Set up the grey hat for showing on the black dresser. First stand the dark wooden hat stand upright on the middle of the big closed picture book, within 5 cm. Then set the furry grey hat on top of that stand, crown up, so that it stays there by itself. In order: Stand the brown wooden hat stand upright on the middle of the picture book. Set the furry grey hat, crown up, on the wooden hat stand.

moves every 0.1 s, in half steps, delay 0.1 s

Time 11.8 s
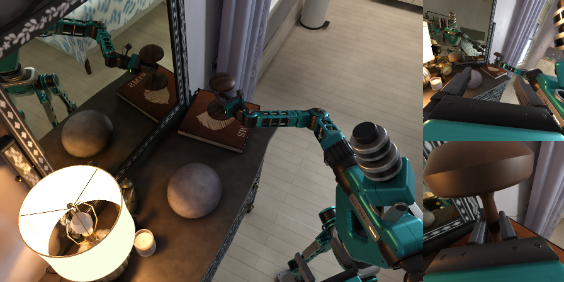C553 R511788535444518581582500557027e615785495 L568722334464507593593498537094e612783260

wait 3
R499496496
hold
hold
R500500500
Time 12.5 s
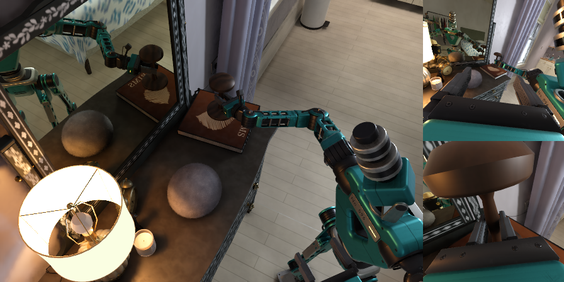C553 R511788535444518581582500557027e615785495 L568722334464507593593498537094e612783260

R500514500
R500530500
R502540499
R501542497
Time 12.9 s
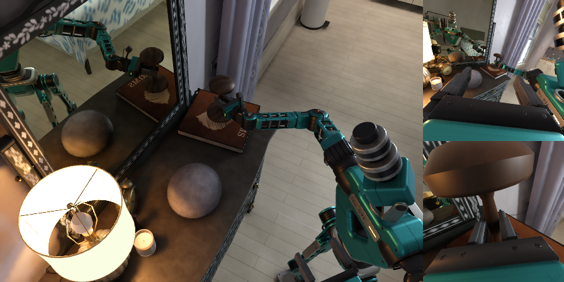C553 R511794535444517581582500557027e615787494 L568722334464507593593498537094e612783260

R502536499
R500524500
R500516500
R502512499
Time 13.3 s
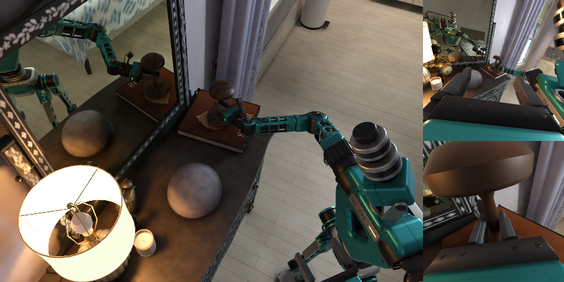C553 R511801535444518581582500557027e615789493 L568721334464507593593498537094e612783260

hold
hold
R500502500
hold
R500502500500502500518
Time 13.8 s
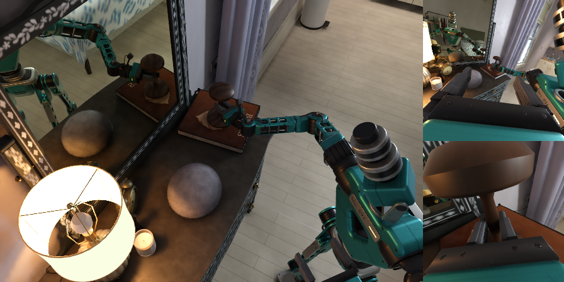C553 R511801534444517581582500557027e615789493 L569722334464507593593498537094e612783260

hold
hold
hold
hold
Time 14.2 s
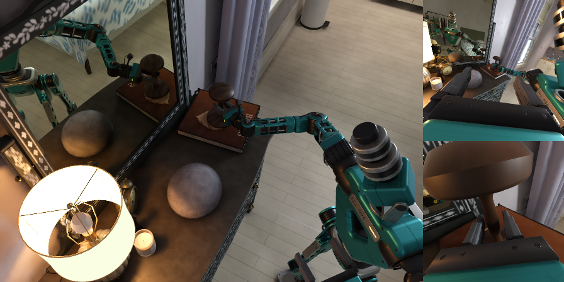C553 R511801535445517582583500556045e615789493 L569722334464507593593498537094e612783260

hold
R503500497500500500540
R514498480500500500540
R525494459498500501540
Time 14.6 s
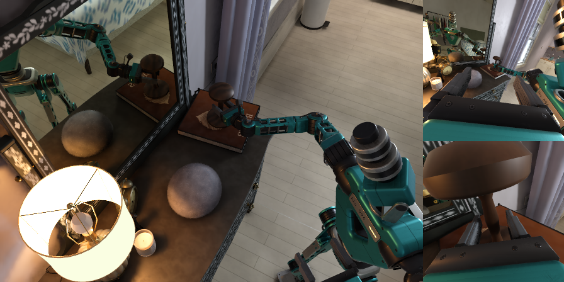C553 R512801533445517582583500556063e616790493 L568722334464507593593498537094e612783260

R534490436495498498500
R533486424492498495500
R508486431482500492500
R476486447472498487500
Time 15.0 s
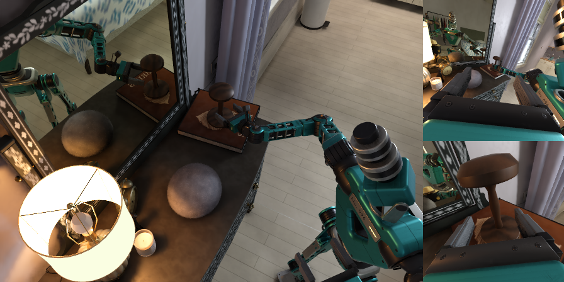C553 R518799518445525579582502557094e619791492 L569721334464507593593498537094e612783260

R454488462467496485500
R448488470465496485500
R446490469465496485500
R444490465467494487500
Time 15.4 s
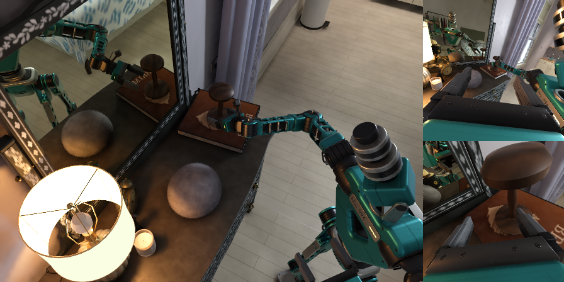C553 R507796510447551568581507558094e605785495 L569721334463507593593498537094e612783260

R440492460467492487500
R439494457467490487500e435434509
R447494462473490491500e450434508
R458496467479492495500e463446503
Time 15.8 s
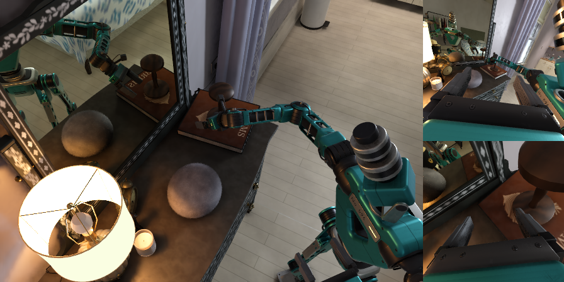C553 R495795501449570551578512561094e591771496 L568722334463507593593498537094e612783260

R463498469481492494500e467460497
R463498469483490494500e466488489
R457500460483488496500e456530474
R450500452483486496500e447552460
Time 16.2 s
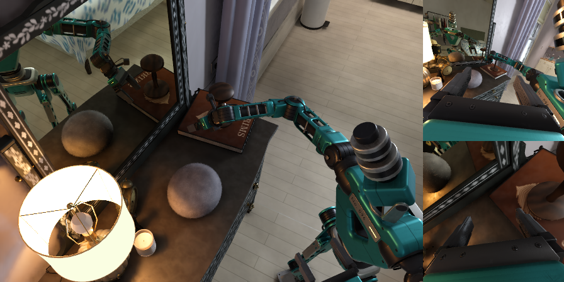C553 R487794494450578538575517564094e582769493 L569722334463507593593498537094e612783260

R446500446483484496500
R439500429483478494500
R436500415485472495500
R437502406492468496500
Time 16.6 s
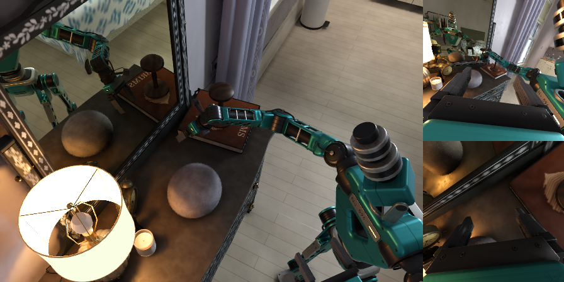C553 R474795478450584519564522573094e568776482 L569721334463507593593498537094e612783260

R445504403499466496500
R456504405505466496500
R468502407509466497500
R479502414513466495500
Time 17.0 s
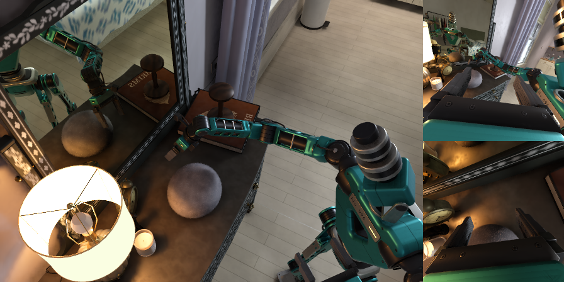C553 R464796457449586508544518588094e557777470 L569721334463507593593498537094e612783260

R487500419516468496500
R491500424518470496500
R492500433518474496500
R494500449514480497500
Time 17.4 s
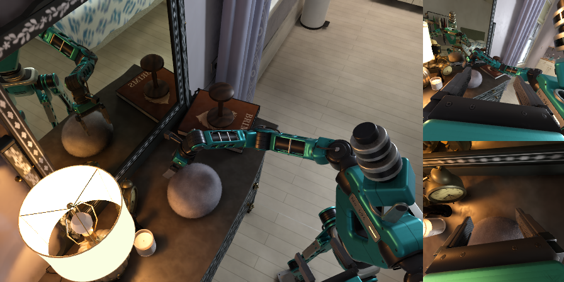C553 R462796440451587508523504597094e552776462 L569721334463507593593498537094e612783260

R498500467508486499500
R499500485
hold
R499500498
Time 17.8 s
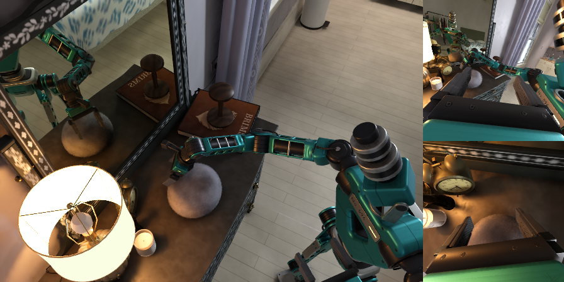C553 R461796436450586508517500599094e550776460 L569721334464507593593498537094e612783260

hold
R498504501
R493522503
R488542502
